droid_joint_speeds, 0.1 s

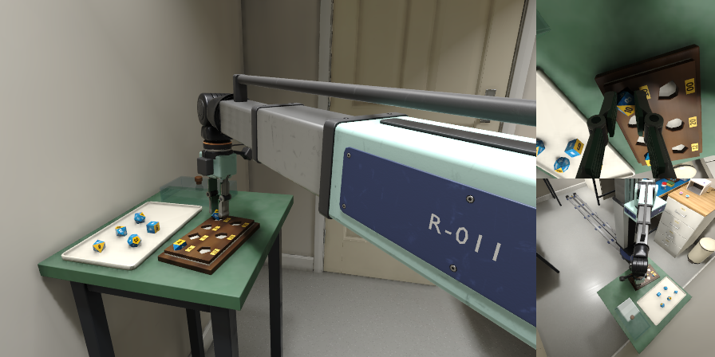R joints 47 93 150 137 3 -93 -111, 569 -534 46, 4 5 -100, -90 43 -1, 20. Torso joints 567. Base. Camera 274 89 337, 26 -92 -31, -96 -26 -2

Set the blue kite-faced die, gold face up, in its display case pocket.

[-0.01, -0.01, 0.000, 0.000, 0.00, 0.01, 0.00, 0.84, 0.000, 0.000, 0.000, 0.00]
